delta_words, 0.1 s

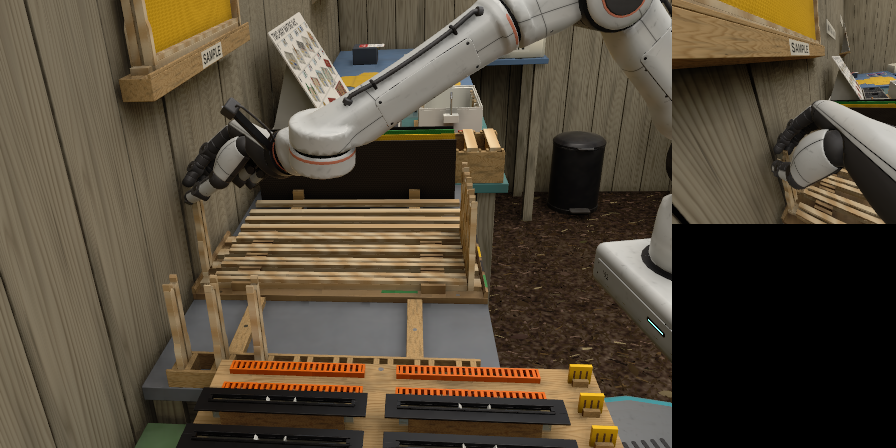R -246 353 930, -77 63 13, -4 -25 97, 15, tips 22 47 176, 33 78 175, 10 89 178, -14 61 79, -31 59 72. Base. Camera 537, -2 42 91, 100 5 0

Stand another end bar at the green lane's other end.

R down 3 close 15t499513496i500500500m499487494r500500500l501500501 B500500500
